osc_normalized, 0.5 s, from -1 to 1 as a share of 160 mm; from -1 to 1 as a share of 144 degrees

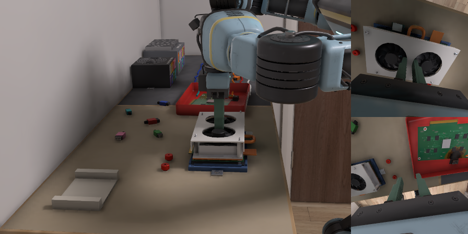R 448 -167 132, 0 0 -100, -12 -99 0, 33. L 478 76 72, 0 0 -100, 11 99 0, 14. Base. Camera 537 1070 409, 4 -95 -31, -100 -3 -4

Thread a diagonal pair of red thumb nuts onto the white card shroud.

[0.022, 0.035, -0.012, 0.000, 0.000, -0.073, 0.40, 0.000, -0.001, 0.045, 0.000, 0.001, -0.001, 0.52, 0.000, 0.000, 0.000]
